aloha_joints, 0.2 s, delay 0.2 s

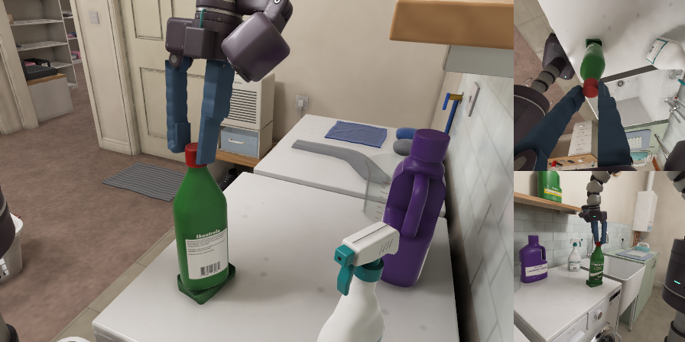R joints 33 15 -10 18 3 23 122, 502 -267 280, -19 -14 -97, 61 -79 0, 34. Torso joints 385. Camera 399 -722 500, 34 81 -47, 93 -37 3
[0.584, 0.267, -0.180, 0.309, 0.050, 0.403, 2.121, 0.29, 0.385]

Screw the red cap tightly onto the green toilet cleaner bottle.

[0.620, 0.282, -0.179, 0.292, 0.078, 0.426, 2.387, 0.00, 0.384]
